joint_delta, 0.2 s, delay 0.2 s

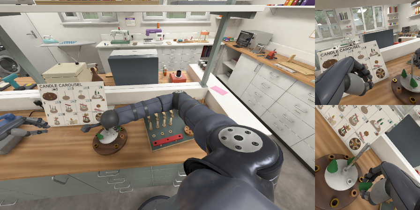R joints 66 33 -81 110 32 -96 90, 535 -119 121, 0 -4 -100, 95 -31 1, 16, tips 15 28 124, 24 59 125, 6 59 125, -10 42 58, -21 41 53. L joints 64 32 -53 52 122 -61 -42, 685 152 212, -9 -62 -78, -69 60 -40, 5, tips 15 -37 125, 21 -57 126, 4 -57 126, -12 -57 122, -28 -60 109. Torso joints 781. Base. Head -41 43. Camera 112 -55 638, 55 -48 -68, -66 -75 0

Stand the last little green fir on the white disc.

R495408501400485445571485t500506499i499497499m500496498r500500500l501500500 L500500500502500501501501t500501501i500500500m500500500r500500500l500501500 B500500500 E500500
